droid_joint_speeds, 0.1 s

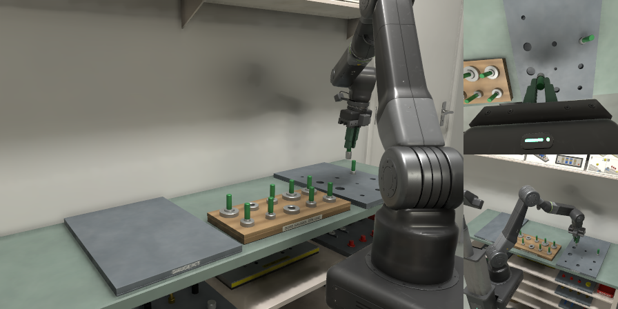R joints 41 40 73 5 60 -38, 463 -417 167, 14 -2 -99, -10 -100 1, 14. Torso joints 501. Base. Camera -213 694 420, 74 -64 -23, -65 -76 0

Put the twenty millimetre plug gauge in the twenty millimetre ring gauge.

[-0.40, -0.29, 0.49, -0.04, -0.23, 0.40, 1.00, 0.000, 0.000, 0.000, 0.00]
